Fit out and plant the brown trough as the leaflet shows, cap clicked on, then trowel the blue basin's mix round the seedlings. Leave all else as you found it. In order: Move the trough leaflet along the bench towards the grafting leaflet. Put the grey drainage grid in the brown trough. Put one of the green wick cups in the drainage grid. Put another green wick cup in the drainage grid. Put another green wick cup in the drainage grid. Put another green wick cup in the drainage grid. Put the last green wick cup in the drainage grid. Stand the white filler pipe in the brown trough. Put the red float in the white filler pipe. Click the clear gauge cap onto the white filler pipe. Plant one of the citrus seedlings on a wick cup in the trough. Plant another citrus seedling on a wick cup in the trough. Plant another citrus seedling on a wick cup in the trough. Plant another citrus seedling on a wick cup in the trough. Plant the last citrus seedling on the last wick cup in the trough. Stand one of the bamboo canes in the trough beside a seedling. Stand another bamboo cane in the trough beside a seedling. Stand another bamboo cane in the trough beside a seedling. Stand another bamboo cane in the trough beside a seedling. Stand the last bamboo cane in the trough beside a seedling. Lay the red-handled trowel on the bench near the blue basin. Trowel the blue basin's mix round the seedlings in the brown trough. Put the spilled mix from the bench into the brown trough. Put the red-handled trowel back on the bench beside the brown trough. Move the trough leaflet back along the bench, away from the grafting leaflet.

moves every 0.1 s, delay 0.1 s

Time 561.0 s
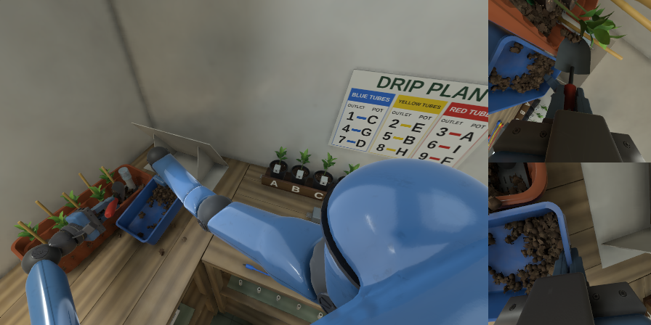C543 R421673403494596527547479586008e480614329 L384649364530521593468410530022e416639247

hold
hold
hold
hold
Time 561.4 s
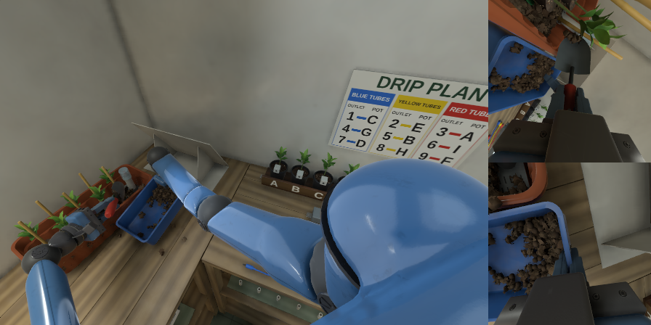C543 R421673403494596527547479586008e480614329 L384649364530521593469410530022e416639247

hold
hold
hold
hold
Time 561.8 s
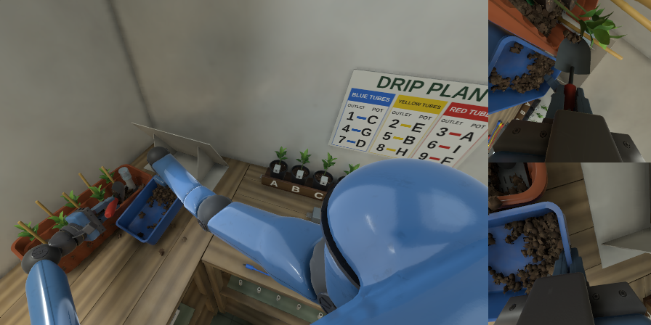C543 R421673403494596527547479586008e480614329 L384649364530521593469410530022e416639247

hold
hold
L504497492501504506500
L506496485502509512500
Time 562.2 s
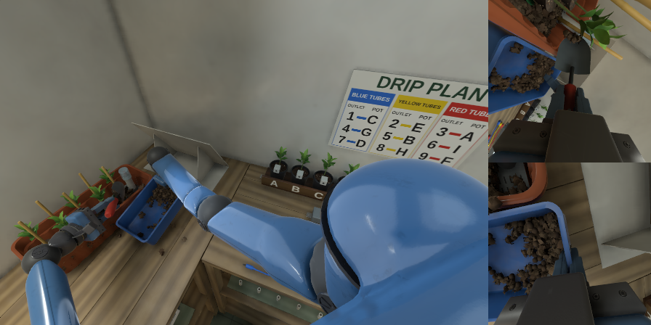C543 R421673403494596527547479586008e480614329 L384649364530521593469410530022e416639247

L506497484502512514500
L505499487502512514500
L504500489502511514500
L504501490501511514500
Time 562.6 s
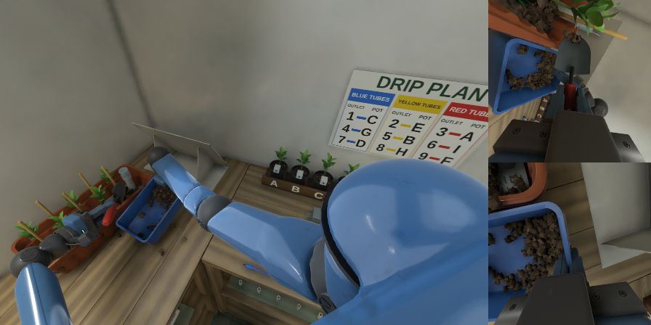C543 R421673403493596527547479586008e480614329 L386648358539525588492405531022e415639246

L504501490501512514500
L503502490502512514500
L503503489502511514500
L503503489501511514500
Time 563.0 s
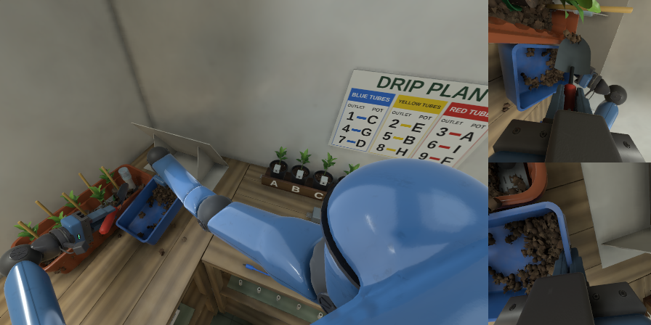C543 R421673403494596527547479586008e480614329 L388649354548533581518406528022e412638247

L503503489501511514500
L503503490502511514500
L503504490502512514500
L503504489502512514500
